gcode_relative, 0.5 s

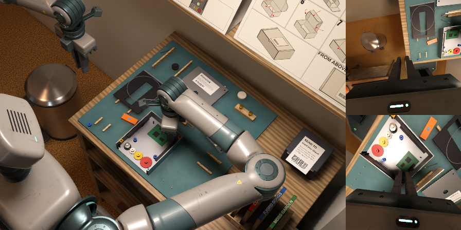R 503 -78 43, 1 0 -100, 83 55 0, 11. L 438 249 186, 0 0 -100, 1 -100 0, 17. Base. Camera -27 -510 1331, 40 32 -86, 67 -74 3

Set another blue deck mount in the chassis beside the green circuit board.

T1 G91 G1 X0.2 Y-0.3 Z-12.0 A0.0 B0.0 C0.0 S0.0
